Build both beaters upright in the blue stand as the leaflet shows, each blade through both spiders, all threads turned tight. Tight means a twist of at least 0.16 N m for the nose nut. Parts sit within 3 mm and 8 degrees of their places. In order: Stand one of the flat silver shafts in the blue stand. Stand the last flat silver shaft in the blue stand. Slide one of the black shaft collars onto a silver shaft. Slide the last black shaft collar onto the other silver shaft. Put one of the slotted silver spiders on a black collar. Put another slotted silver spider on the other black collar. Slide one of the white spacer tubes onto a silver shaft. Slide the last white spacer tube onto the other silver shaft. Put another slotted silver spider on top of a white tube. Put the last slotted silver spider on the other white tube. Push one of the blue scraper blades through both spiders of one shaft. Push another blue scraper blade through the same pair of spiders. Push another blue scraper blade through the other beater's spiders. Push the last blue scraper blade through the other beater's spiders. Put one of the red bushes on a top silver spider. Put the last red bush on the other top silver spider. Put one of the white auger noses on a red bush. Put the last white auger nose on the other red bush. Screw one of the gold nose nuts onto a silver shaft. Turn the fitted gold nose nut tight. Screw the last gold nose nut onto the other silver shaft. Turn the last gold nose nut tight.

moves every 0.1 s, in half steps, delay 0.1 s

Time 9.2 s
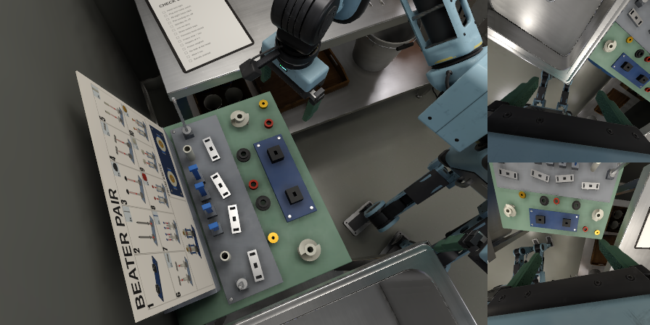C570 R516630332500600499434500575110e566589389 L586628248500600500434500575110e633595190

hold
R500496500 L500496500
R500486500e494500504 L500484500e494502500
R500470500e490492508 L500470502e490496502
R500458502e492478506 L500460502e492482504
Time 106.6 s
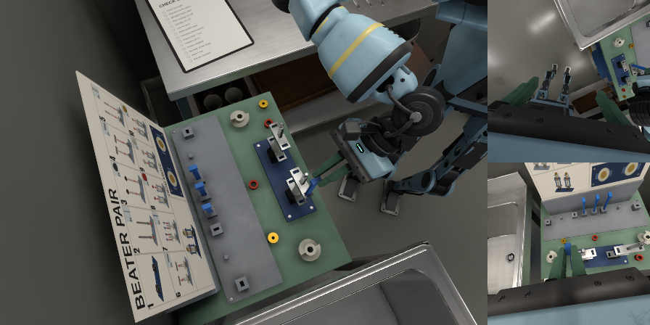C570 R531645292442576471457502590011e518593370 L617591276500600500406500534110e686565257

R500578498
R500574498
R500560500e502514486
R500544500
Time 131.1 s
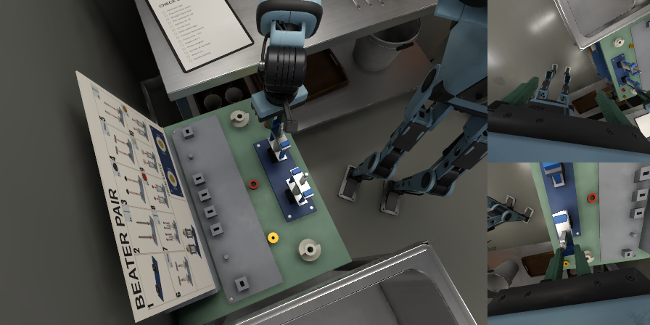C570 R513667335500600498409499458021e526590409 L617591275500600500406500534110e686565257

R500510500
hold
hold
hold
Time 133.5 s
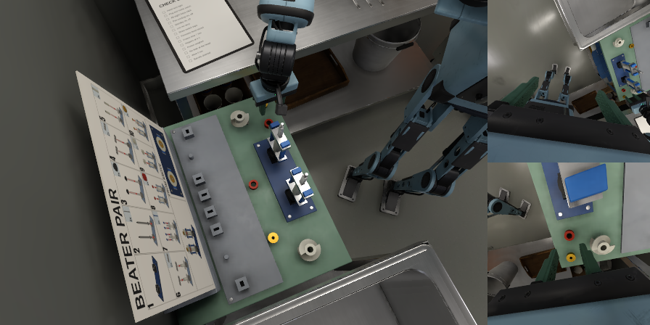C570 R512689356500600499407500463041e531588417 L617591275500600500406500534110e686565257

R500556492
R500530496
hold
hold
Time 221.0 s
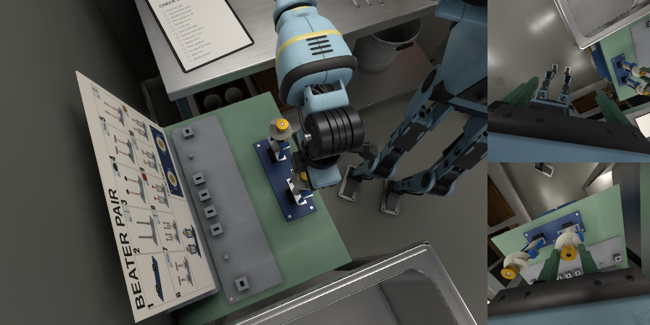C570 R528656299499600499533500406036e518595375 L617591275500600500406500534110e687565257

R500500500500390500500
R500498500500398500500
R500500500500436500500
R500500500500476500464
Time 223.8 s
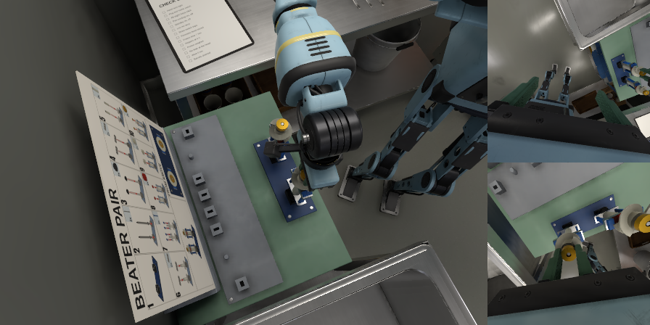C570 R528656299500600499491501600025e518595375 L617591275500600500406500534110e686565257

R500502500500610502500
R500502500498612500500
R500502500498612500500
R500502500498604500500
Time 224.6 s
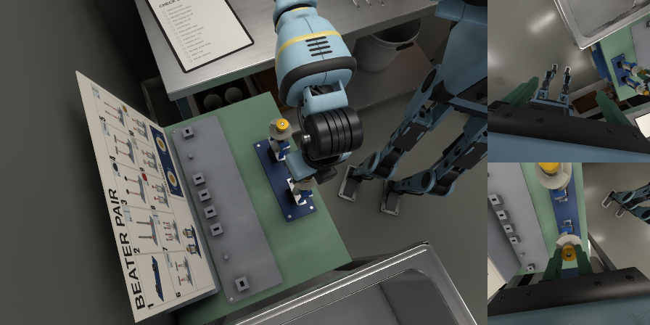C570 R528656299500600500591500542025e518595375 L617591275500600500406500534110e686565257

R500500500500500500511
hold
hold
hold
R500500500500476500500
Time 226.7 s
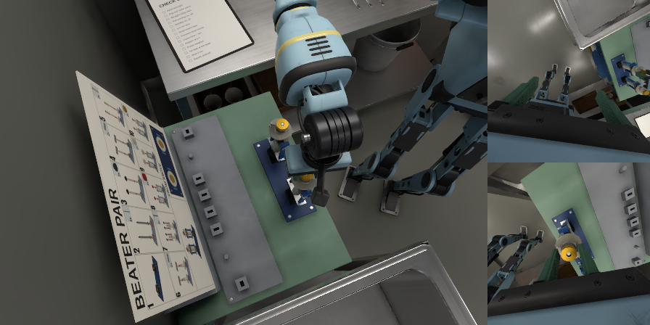C570 R528656299500600499403500477036e518595375 L617591275500600500406500534110e686565257

R500500500502388500500e500494496
R500500500500390500500
R500500500500390500500
R500502500502390500500
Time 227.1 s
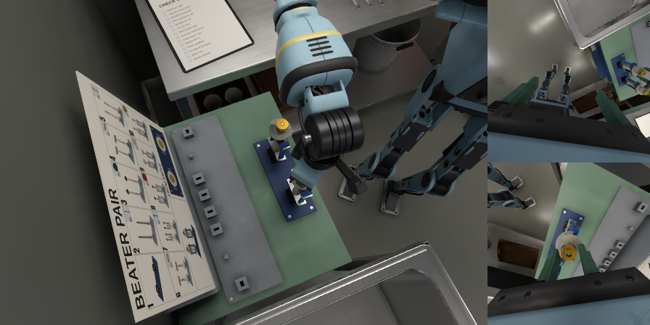C570 R528656298499600499452499412036e518594375 L617591275500600500406500534110e686565257

R498500498502390500500
R500500500500388500500
R500500500500388500500
R500500500500388500500e500494500
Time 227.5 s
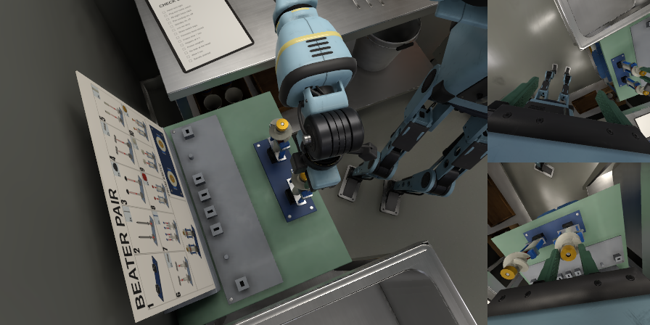C570 R528656298499600499533500406036e518595375 L617591275500600500406500534110e686565257

R500500500502388500500
R500498500500414500500
R500500500500458500500
R500500500500488500464
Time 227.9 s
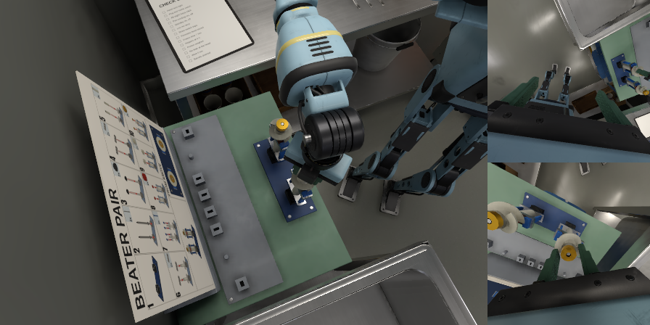C570 R528656298499600499589500455036e518594375 L617591275500600500406500534110e687565257

R500500500500500500500
R500500500500528500500
R500500500500570500500
R500500500500600500500
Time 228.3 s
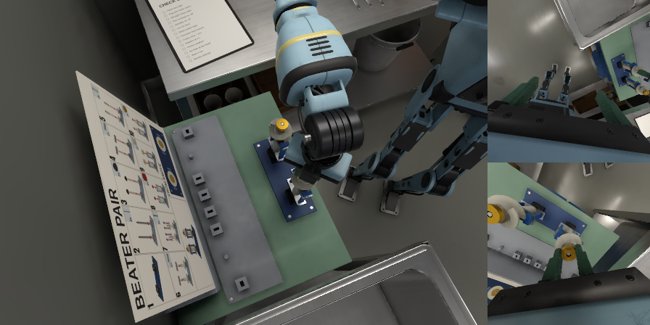C570 R528656299499600499588500453026e518594375 L617591275500600500406500534110e687565257

R500500500498610500500
R500500500498612500500e500496500
R500500500498612500500
R500500500498612500500
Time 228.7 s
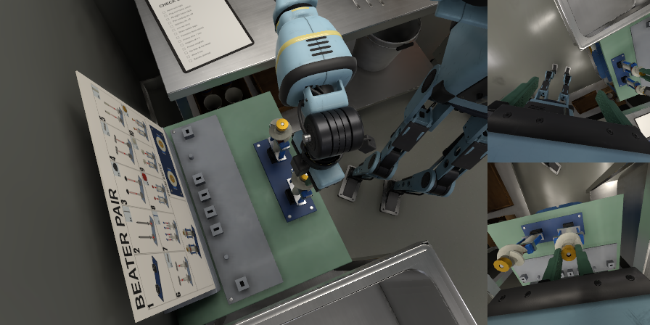C570 R528656299499600499529500404025e518594375 L617591275500600500406500534110e686565257

R500500500498610500500
R500500498498610500500
R500500498498612500500
R500500498498612500500e500494498
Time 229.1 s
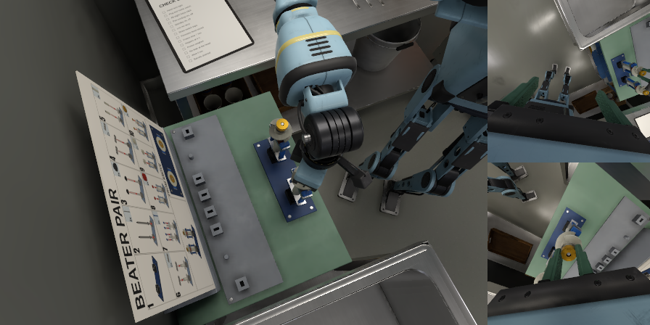C570 R528656299500600500448500414025e518595375 L617591275500600500406500534110e686565257

R500500500498610500500
R500500500498612502500
R500500500498612502500
R498502500498610500500
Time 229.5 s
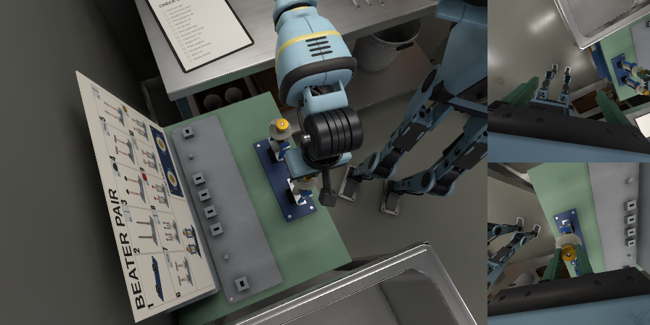C570 R528656299500600500402500482025e518594375 L617591275500600500406500534110e686565257

R498502500498612500500
R500502500500612502500
R500502500500612502500e500496496
R498502500500610502500
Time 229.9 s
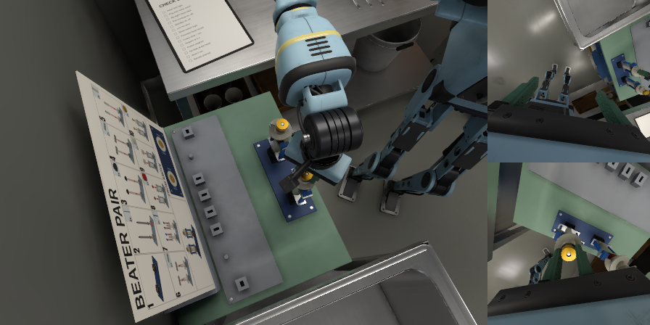C570 R528656299500600499420500561025e518595375 L617591275500600500406500534110e687565257

R498502500498610500500
R500502500498610500500
R500502500500612502500
R500502500500612502500
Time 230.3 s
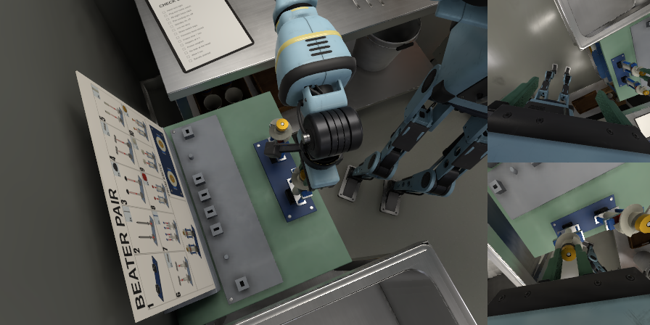C570 R528656299500600499491501600025e518595375 L617591275500600500406500534110e686565257

R498502500500612500500e500496498
R498502500498612500500
R500502500498610502500
R500502500500586502500
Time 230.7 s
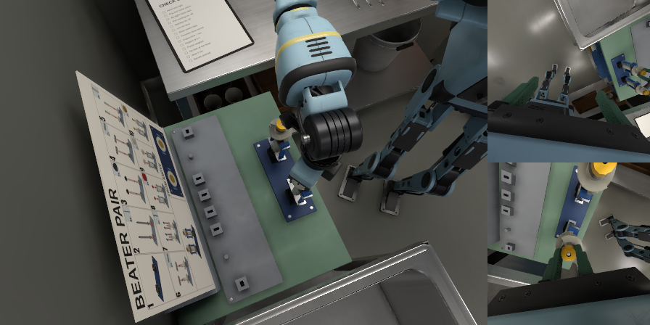C570 R528656298500600499568500573025e518595375 L617591275500600500406500534110e686565257

R500502500500542500500
hold
hold
R500500500500500500511
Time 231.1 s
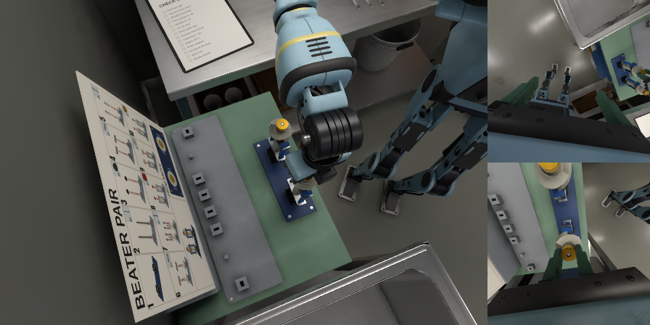C570 R528656299500600500591500541025e518595375 L617591275500600500406500534110e686565257

hold
hold
hold
R500500500500492500500
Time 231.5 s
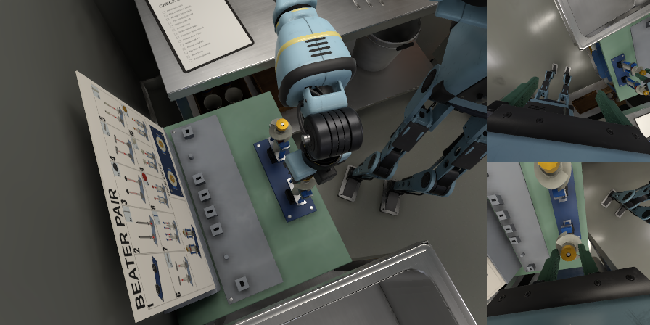C570 R528656299500600500591500541036e518595375 L617591275500600500406500534110e686565257

R500500500500454500500
R500500500500412500500
R500500500500392500500
R500500500500388500500e500494498
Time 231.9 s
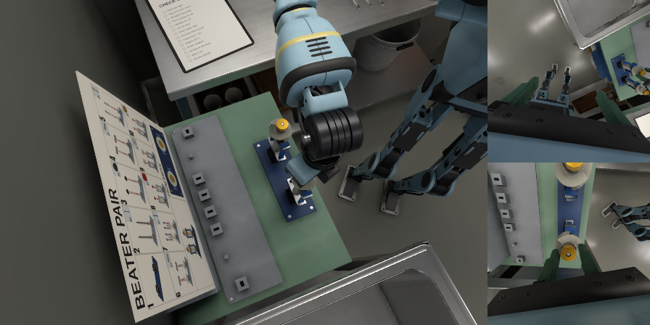C570 R528656299500600499572501569036e518595375 L617591275500600500406500534110e686565257

R500502500502390500500
R500500500500390500500
R500500500500390500500
R498500500500388500500
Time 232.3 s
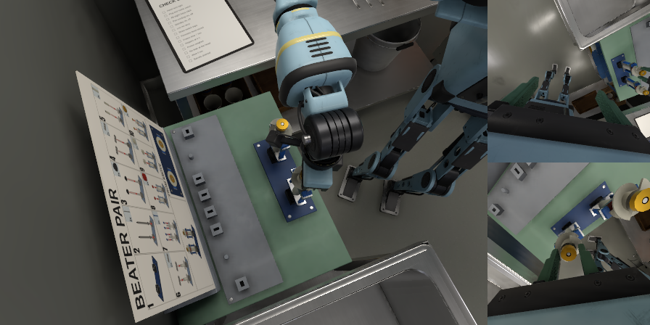C570 R528656299500600499497501600036e518595375 L617591275500600500406500534110e686565257

R500500500502388500500
R500500500502388500500
R500500500500388500500e500494498
R500500500500388500500
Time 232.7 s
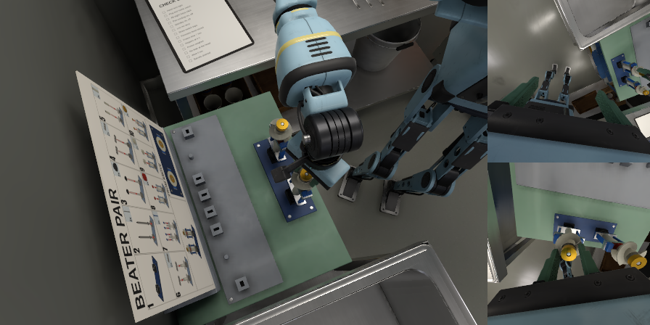C570 R528656299500600500424500565036e518595375 L617591275500600500406500534110e686565257

R500500500500390500500
R500500500502390500500
R500500500502388502500
R500500500500388500500
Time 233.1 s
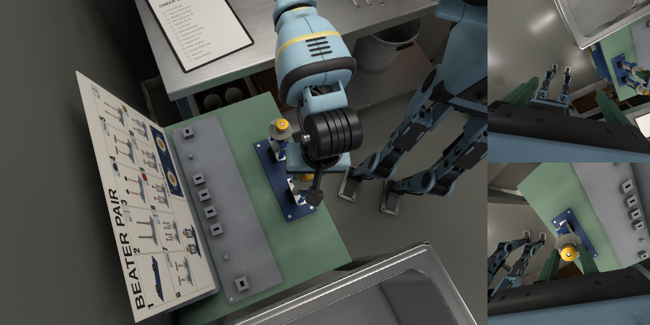C570 R528656299500600500401500488036e518595375 L617591275500600500406500534110e686565257

R500500500500388500500
R500500500500390500500e500494500
R500500500502390500500
R500500500502388500500
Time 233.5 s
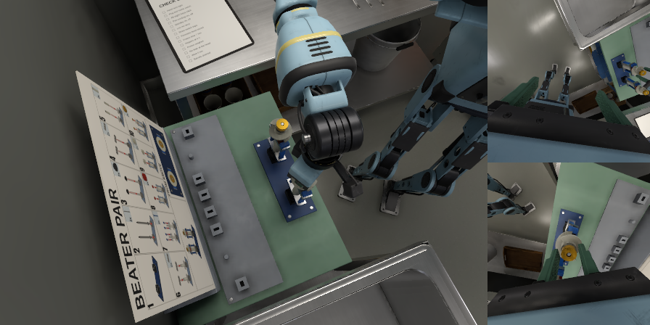C570 R528656299500600499443499418036e518595375 L617591275500600500406500534110e686565257

R500502500500388500500
R500500500500388500500
R500500500500388500500
R500500500500390500500
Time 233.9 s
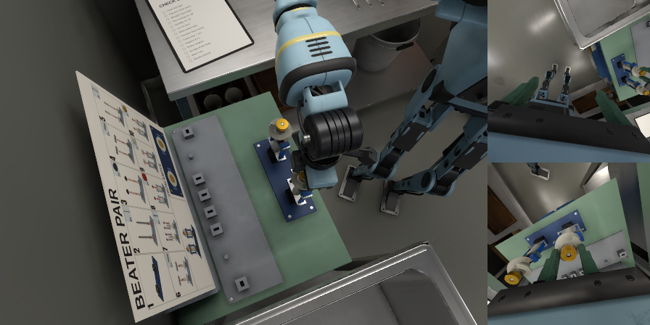C570 R528656299500600499523500403036e518595375 L617591275500600500406500534110e686565257

R500500500500390500500e500494498
R500500500502396500500
R500498500500434500500
R500500500500476500464
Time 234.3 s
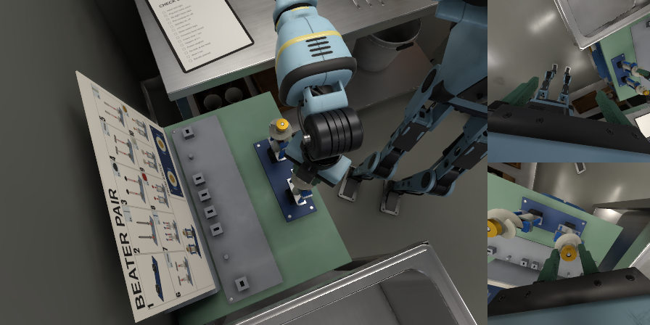C570 R528656298500600499587500450036e518594375 L617591275500600500406500534110e686565257

hold
R500500500500508500500
R500500500500548500500
R500502500500588500500
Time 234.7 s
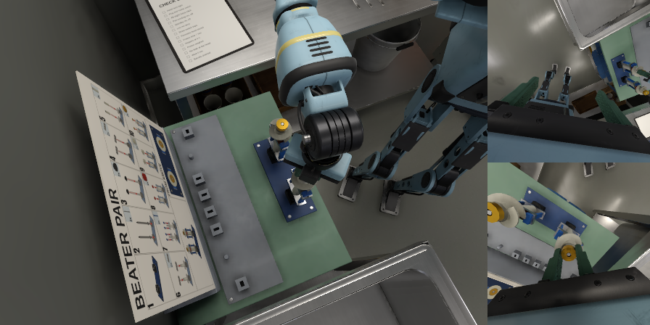C570 R528656298500600499591500458026e518594375 L617591275500600500406500534110e686565257

R500502500500606500500
R500502500498610500500
R500502500498610500500e500496500
R500502500500610500500
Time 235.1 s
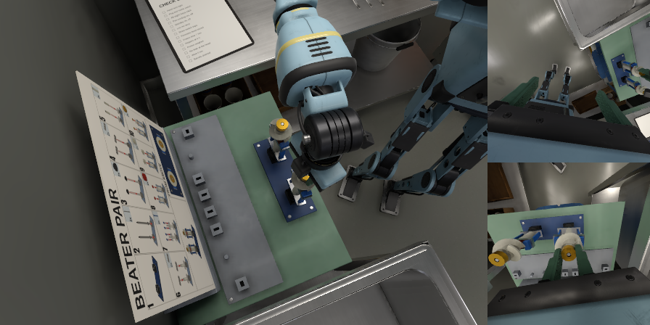C570 R528656299500600499539500408025e518595375 L617591275500600500406500534110e686565257

R500502500500610500500
R500502500498610500500
R500502500498610500500
R500502500498610502500
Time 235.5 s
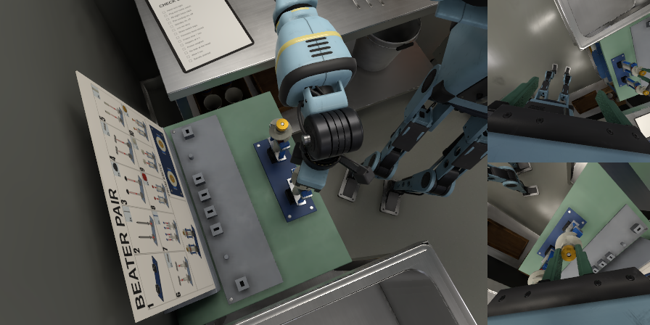C570 R528656299500600500459500409025e518595375 L617591275500600500406500534110e686565257

R500502500500610502500e500496496
R498502498498610500500
R498502500498610500500
R500502500498610502500
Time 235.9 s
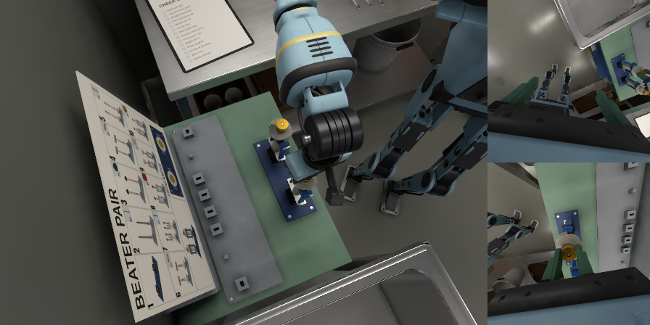C570 R528656299500600500405500468025e518594375 L617591275500600500406500534110e686565257

R500502500500610502500
R498502500500610500500
R498502500498610500500
R500502500498610502500e500494500
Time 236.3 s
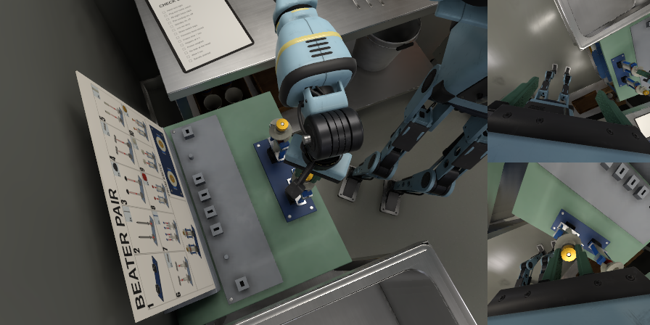C570 R528656298500600500412500548025e518595375 L617591275500600500406500534110e686565257

R500502500500610502500
R498502500500610500500
R498502500500610500500
R500502500500602500500
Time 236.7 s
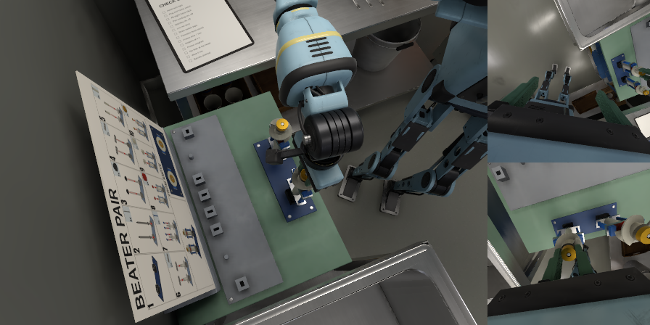C570 R528657298500600499476500597025e518595375 L617591275500600500406500534110e686565257

R500502500500564502500
R500502500500524502500
hold
hold
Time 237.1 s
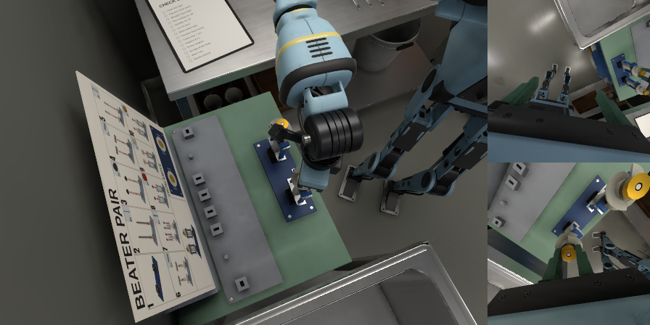C570 R528657298499600500524501597025e518595375 L617591275500600500406500534110e686565257

R500502500500546500500
R500502500498584500500
R500502500498564500500
R500500502500526500500
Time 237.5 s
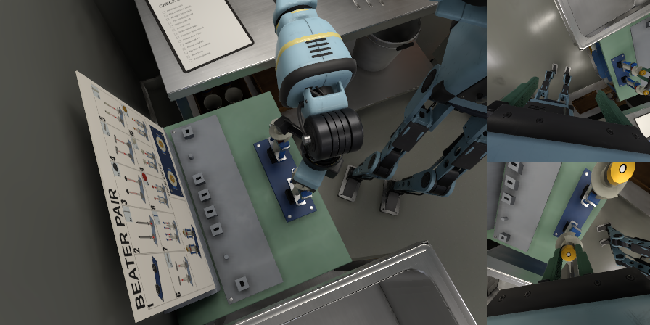C570 R528657298499600499552501585027e518595375 L617591275500600500406500534110e687565257

hold
R500500500
R500500500500500500500
R500500500500494500500
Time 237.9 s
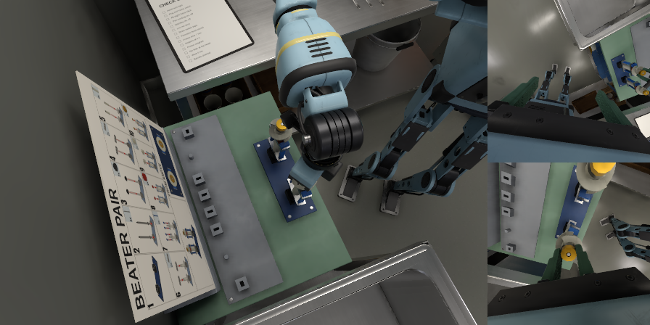C570 R528657298499600499561501579027e518596375 L617591275500600500406500534110e686565257

R500500500500486500500
Re498492502
R500500500500496500500
hold
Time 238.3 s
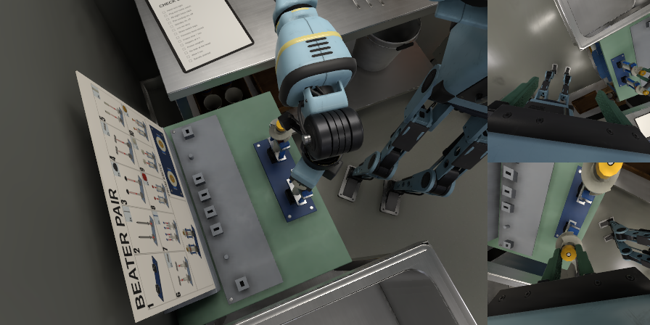C570 R528657299499600499556501583027e518595375 L617591275500600500406500534110e686565257

hold
R500500500500500500512
R500500500
hold
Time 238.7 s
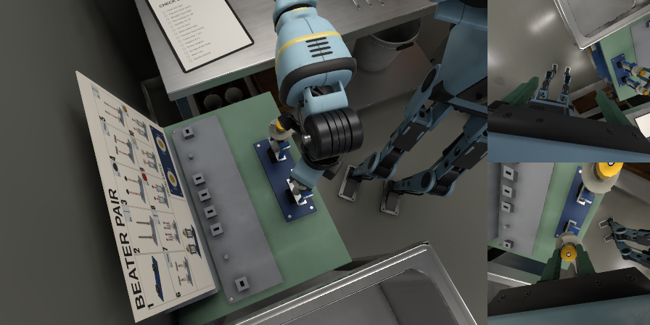C570 R528657299499600499556501583036e518595375 L617591275500600500406500534110e686565257

hold
R500498500
R500486500
R502468500
R514446504
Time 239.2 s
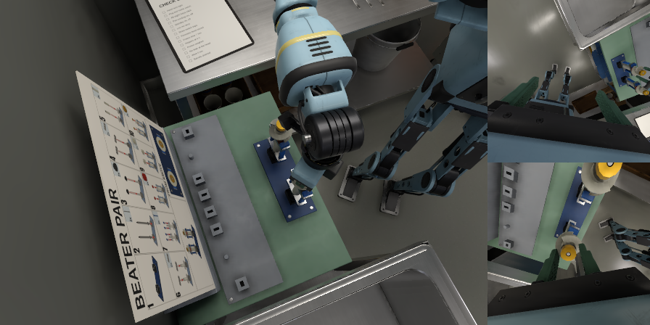C570 R528656299499600499556501583039e518594375 L617591275500600500406501534110e686565257

R530432509500500500540
R554434517500500500540
R576446525502500500540
R587464531502500500540
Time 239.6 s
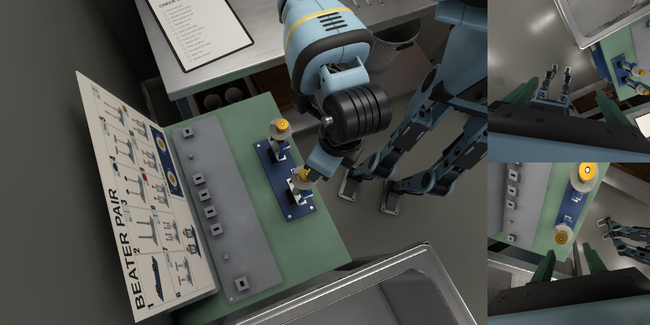C570 R535642301499600499556501583060e518592376 L617591275500600500406501534110e686565257

R585480531
R566492525
R544496515
R522500508
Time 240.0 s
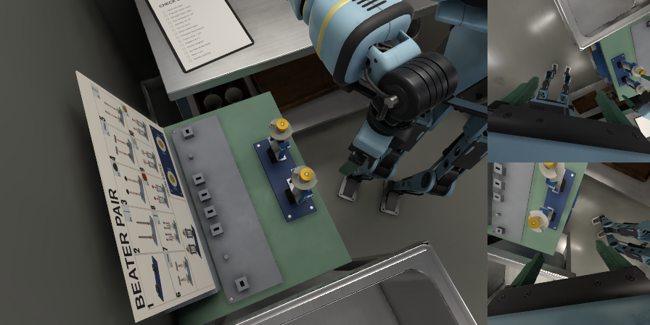C570 R552637307499600499556501583100e518591375 L617591275500600500406500534110e686565257

hold
hold
R500500500
hold
